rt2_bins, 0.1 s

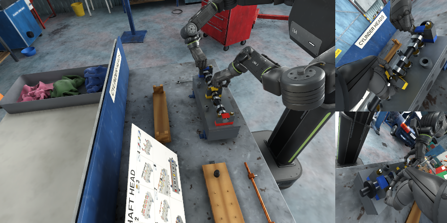R 498 -174 180, 0 1 -100, -44 90 1, 3, tips 15 28 90, 15 50 91, 5 37 60, -9 34 54, -18 33 49. L 447 2 180, 0 0 -100, -94 34 0, 3, tips 14 -27 90, 18 -49 91, 6 -37 62, -8 -34 55, -18 -33 49. Base. Camera 710 674 773, 0 -68 -73, -99 9 -9

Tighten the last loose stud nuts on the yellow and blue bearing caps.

0 128 128 128 128 128 88 255 128 127 129 128 128 129 128 128 128 128 128 128 128 128 127 128 128 128 129 129 88 255 128 128 128 128 128 128 128 128 127 128 128 127 128 128 128 128 128 128
